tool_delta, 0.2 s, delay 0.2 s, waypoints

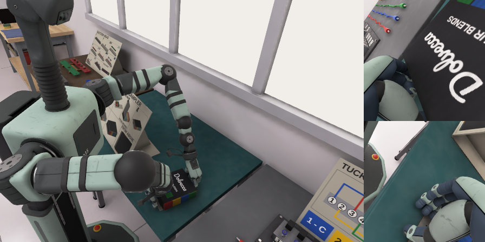R -71 812 560, 8 99 -15, -47 17 87, 27, tips 13 20 104, 18 59 105, 3 59 105, -10 60 102. L 83 824 670, -7 100 -4, -50 0 87, 9, tips 15 -24 90, 14 -55 92, 5 -36 62, -8 -34 56. Base. Camera 1689, 3 59 81, 100 -6 0

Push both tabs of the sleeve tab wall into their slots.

R501500502500502501501t500500500i500500500m500500500r499500500 L501500501500501500501t501500500i500501500m500500501r500500501 B500500500
